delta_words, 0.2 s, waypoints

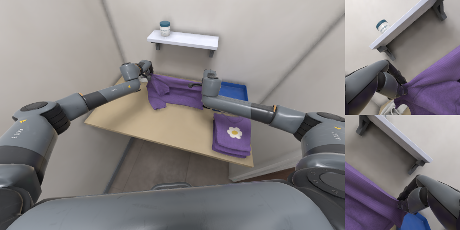R 193 463 563, 10 90 42, 24 -44 87, 0, tips 15 39 124, 24 51 125, 6 53 126, -13 48 121. L -141 466 655, 12 90 42, -24 43 -87, 0, tips 15 -37 124, 24 -53 126, 6 -53 126, -13 -48 121. Base. Head -4 55. Camera 628, 0 82 57, 100 0 0

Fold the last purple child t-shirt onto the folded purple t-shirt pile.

R right 4 down 8 away 11 tipaway 2t508542476i498475487m500485492r499501500 L right 3 down 8 away 11 tipaway 2 open 1t507456475i498526487m500515491r500500500 B500500500
